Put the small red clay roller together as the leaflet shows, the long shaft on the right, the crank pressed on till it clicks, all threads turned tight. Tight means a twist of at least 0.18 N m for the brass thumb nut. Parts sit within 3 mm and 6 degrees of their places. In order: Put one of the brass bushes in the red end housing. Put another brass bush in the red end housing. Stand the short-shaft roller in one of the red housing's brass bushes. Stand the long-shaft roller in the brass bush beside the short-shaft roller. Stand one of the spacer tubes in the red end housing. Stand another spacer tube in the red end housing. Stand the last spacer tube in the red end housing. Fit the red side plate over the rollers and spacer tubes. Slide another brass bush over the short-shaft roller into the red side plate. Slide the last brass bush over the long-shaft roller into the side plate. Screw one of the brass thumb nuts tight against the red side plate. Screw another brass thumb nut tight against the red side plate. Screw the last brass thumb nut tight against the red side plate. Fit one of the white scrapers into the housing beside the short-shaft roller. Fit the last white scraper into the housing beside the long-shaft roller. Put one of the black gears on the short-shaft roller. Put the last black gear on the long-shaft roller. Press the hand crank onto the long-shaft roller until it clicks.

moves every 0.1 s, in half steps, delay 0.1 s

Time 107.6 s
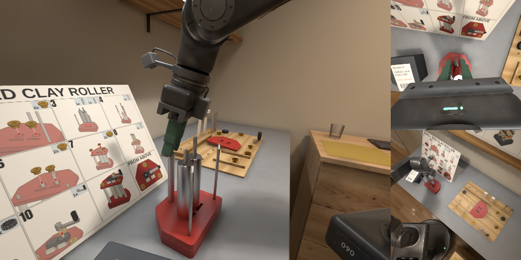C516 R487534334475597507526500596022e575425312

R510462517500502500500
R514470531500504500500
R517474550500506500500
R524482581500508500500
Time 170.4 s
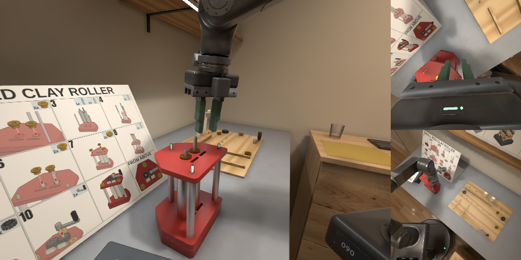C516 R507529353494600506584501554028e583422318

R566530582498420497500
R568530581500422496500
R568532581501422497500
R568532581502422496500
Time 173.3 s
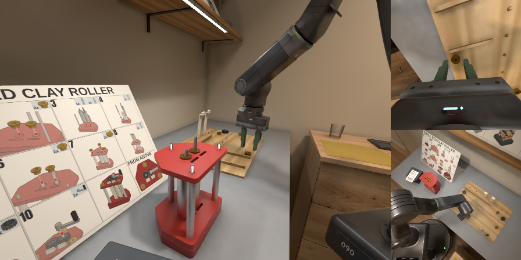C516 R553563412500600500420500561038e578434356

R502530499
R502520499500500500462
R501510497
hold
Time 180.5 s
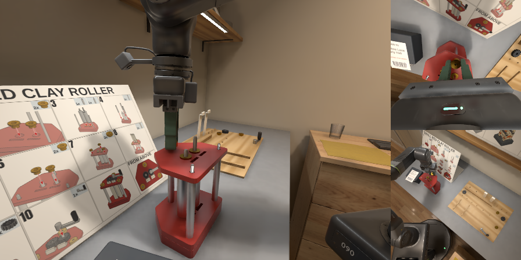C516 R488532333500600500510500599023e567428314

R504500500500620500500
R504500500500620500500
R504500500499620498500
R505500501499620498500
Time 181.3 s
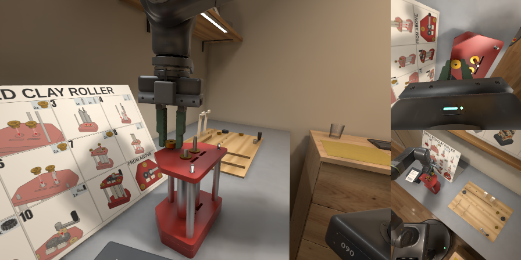C516 R487532333499600500596501471023e567428314

R507500500502620499500
R507500500501616497510
R507500500499586498509
R507500500500550500500
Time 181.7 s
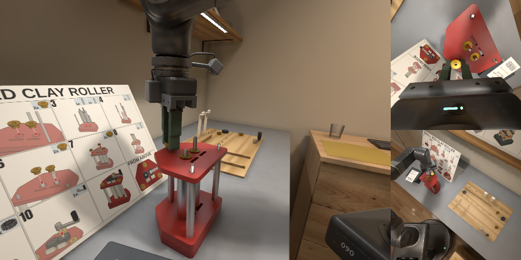C516 R487532333499600500539500408023e567428314

R507500500502524499500
hold
hold
R502500499
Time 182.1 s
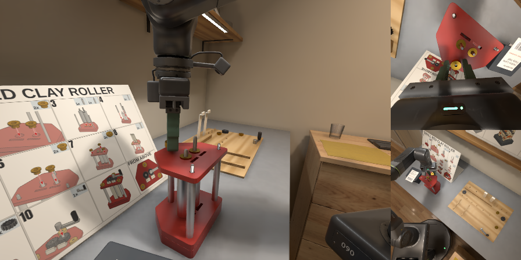C516 R488532334500600500517501401032e567428314

hold
hold
hold
R502498499500450500500
R502498499500400500500
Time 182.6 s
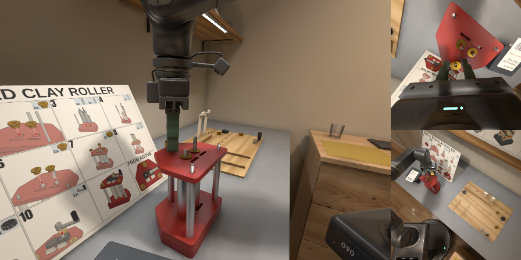C516 R488532333500600501517501401032e567428314

R502498499500380500500
R503498501499380498500
R503498501499380498500
R502498499498380501500
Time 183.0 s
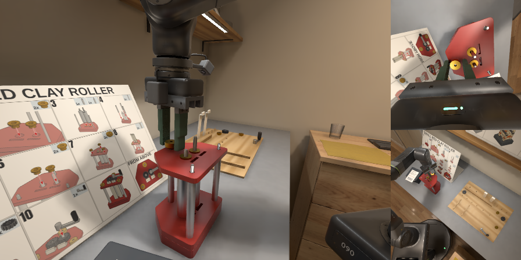C516 R488532333500600500583500444032e567429314

R502498499498380501500
R504498500500380500500
R502500499500380500500
R502498499500380500500
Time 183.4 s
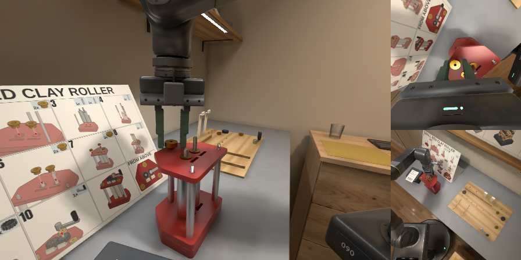C516 R488532333500600500596500529032e567429314

R502498499500378500500
R502498499500378500500
R502500499500380500500
R503500501500380500500
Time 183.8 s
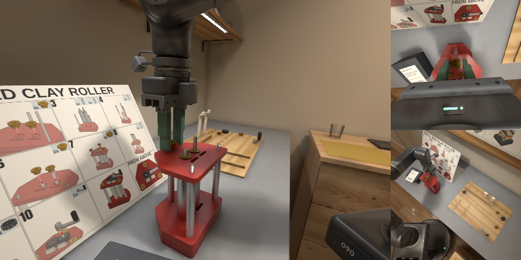C516 R488532333501600500536500593032e566429314

R503498501500380500500
R503498501500380500500
R502498499500380500500
R503498498500380500500
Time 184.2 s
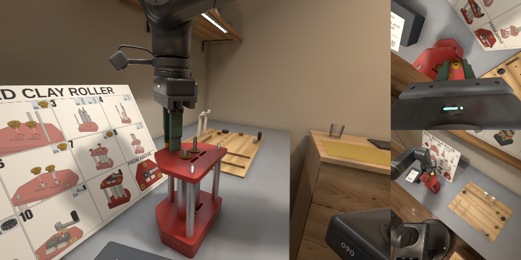C516 R488532334501600500450500587032e566429314

R503498498500380500500
R502498499498380501500
R502498499498378501500
R503498501500378500500
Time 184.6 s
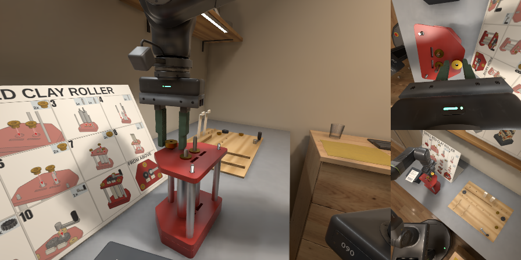C516 R488532333501600500401501516032e566429314

R503498501500380500500
R502500499500386500468
R502500499501416502500
R502498499501450502500
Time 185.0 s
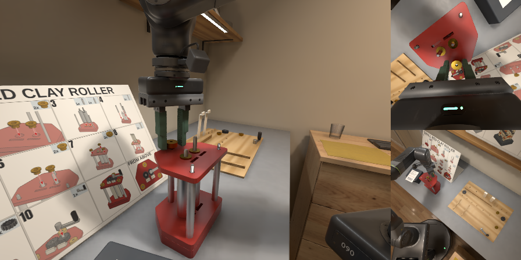C516 R488532333501600500425501434032e566429314

R503498501500478500500
R503498501
hold
hold
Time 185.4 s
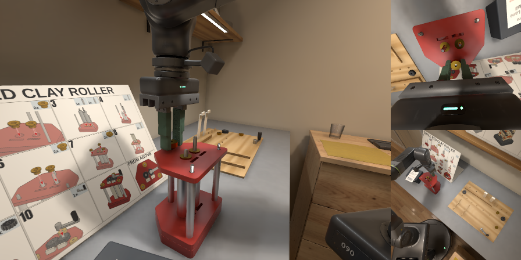C516 R488532333500600500442500418023e567429314

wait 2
R504498500500550500500
R504498500500600500500
R504498500500620500500
R505498501500622500500
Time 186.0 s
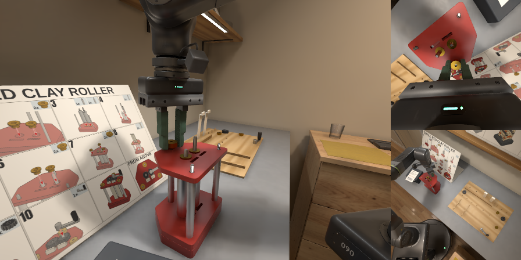C516 R488532333500600500412500452023e567428314

R505498501500622500500
R505498501500622500500
R505498501500622500500
R507498500499624498500
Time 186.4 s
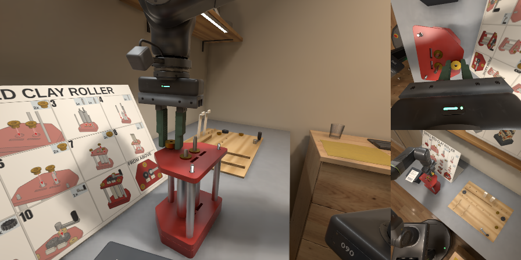C516 R487532333500600500408500538023e567429314

R507498500499624498500
R507498500501622497500
R507498500499622498500
R509498499499622498500
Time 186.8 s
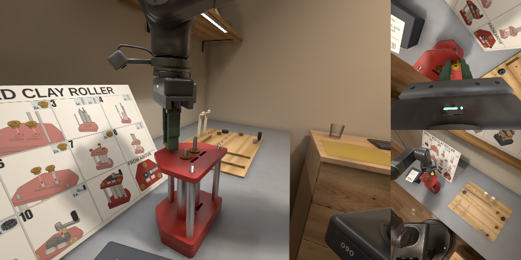C516 R487532333500600500472500596023e566429314

R509498499499624498500
R509498499499624498500
R508498498499622498500
R508498498499622498500
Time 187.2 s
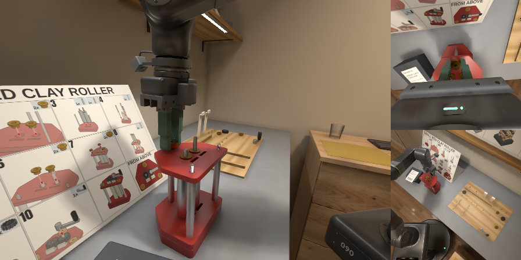C516 R487532334499600500558500581023e567428314

R508498498499622498500
R508498498499622498500
R507498496499622498500
R507498496497624499500
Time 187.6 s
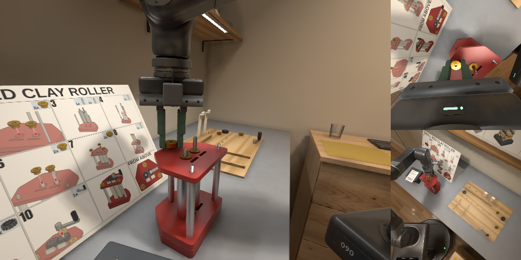C516 R487532334500600500600500506023e567429314

R505498497498624501500
R505498497500622500500
R505498497500622500500
R505498497500616500510
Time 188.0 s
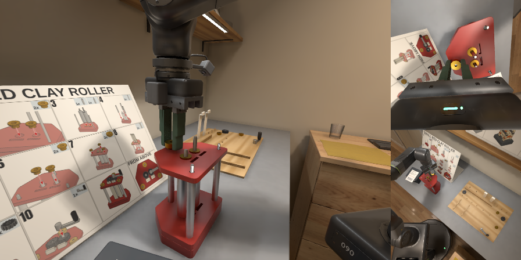C516 R488533334500600500567500425023e567429314

R503498498500586500509
R503498498500552500500
R503498498500524500500
R502498499500508500500
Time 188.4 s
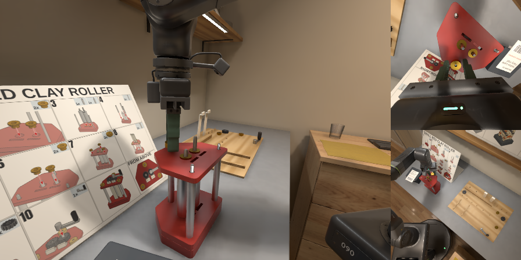C516 R488532333500600500518500402033e567428314

hold
hold
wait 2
R503500498500450500500
R503498498500400500500
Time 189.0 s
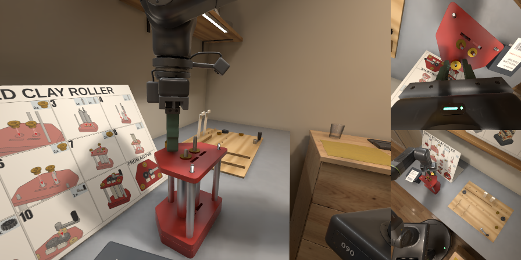C516 R488532333500600500517500401032e567429314

R502498499500382500500
R502498499500380500500
R503500501500380500500
R503498501500380500500
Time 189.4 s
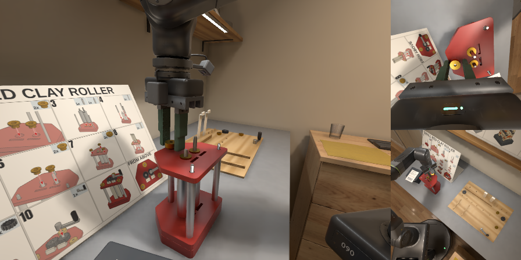C516 R488532333500600500583500444032e567429314

R502498499500380500500
R502498499500378500500
R502498499500378500500
R503498501499380498500
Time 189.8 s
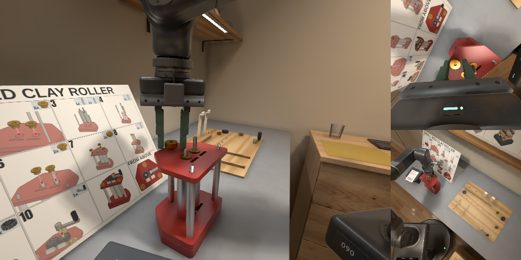C516 R488532333500600500596500530032e567429314

R503498501499380498500
R502500499500380500500
R502498499500380500500
R502498499500380500500
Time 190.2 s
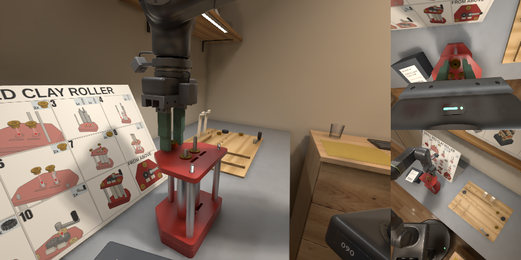C516 R488533333501600500537500593032e566429314

R502498499500380500500
R502500499500380500500
R503498501500378500500
R503498501498378501500
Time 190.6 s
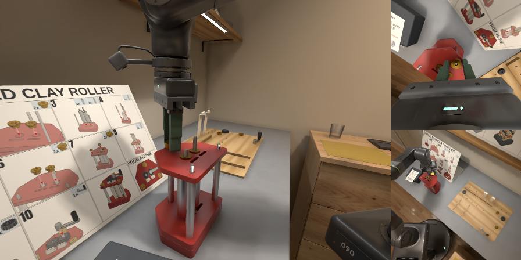C516 R488533333501600500451500587032e566429314

R503498498498380501500
R502498499500380500500
R502498499501380502500
R503498501500380500500
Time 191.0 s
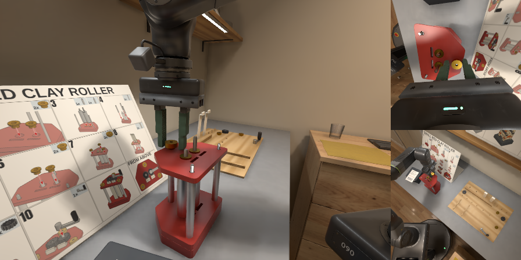C516 R488532333501600500401501515032e566429314

R504498500500380500500
R502500499500386500468
R502498499500416500500
R502498499500450500500
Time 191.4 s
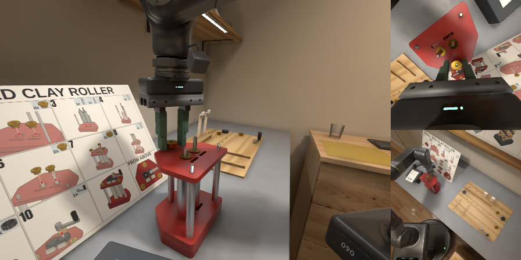C516 R488533333500600500425501434032e566429314

R502498499498478501500
hold
R503498501500500500500
hold
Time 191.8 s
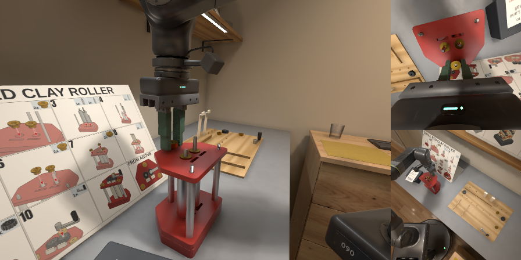C516 R488532333500600500442500418023e566429314

hold
hold
R503498501501550502500
R503498501502598499500
R503498501502618499500
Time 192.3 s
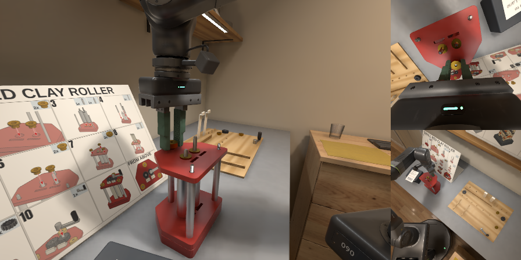C516 R488532333500600500424500435023e567429314

R504498500500622500500
R505498501500622500500
R505498501502622499500
R505498501502622499500
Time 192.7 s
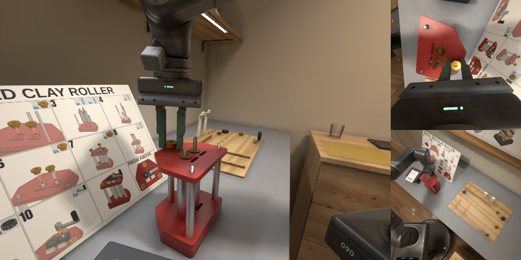C516 R487532333500600500402500517023e566429314

R507498500500622500500
R507498500500622500500
R507498500499622498500
R509498499499622498500
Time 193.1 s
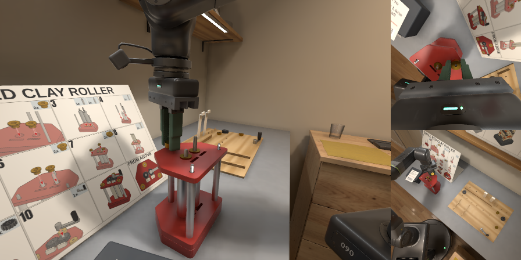C516 R487532333499600500452500588023e567428314

R509498499499622498500
R509500499499622498500
R509500499499622498500
R508500498499622498500
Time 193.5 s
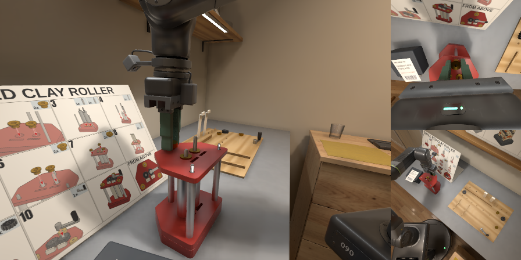C516 R487533334499600500539500592023e567428314

R508500498499622498500
R508498498497622499500
R507498496497622499500
R507498496499622498500
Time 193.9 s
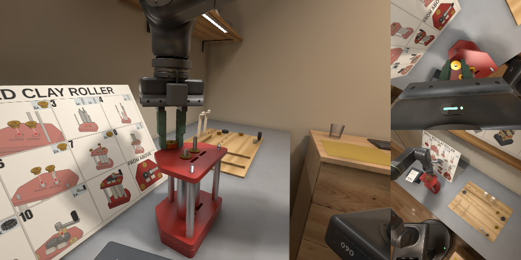C516 R487533334500600500596500528023e566429314

R507498496500622500500
R507498496500622500500
R504498495500622500500
R504498495500622500500
